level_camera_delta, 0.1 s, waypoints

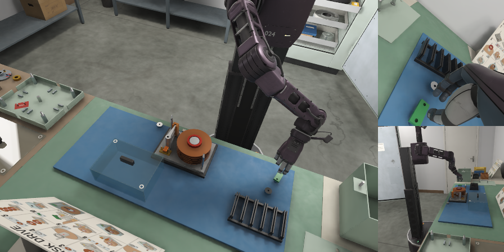R 372 712 456, -3 100 -4, -62 -5 -78, 19, tips 13 23 104, 20 54 106, 5 55 105, -9 34 55, -18 32 50. Base. Camera 799, 4 74 67, 100 -5 0

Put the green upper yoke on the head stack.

R500510500500500500501t500500500m500501499r500500500l500500500 B500500501
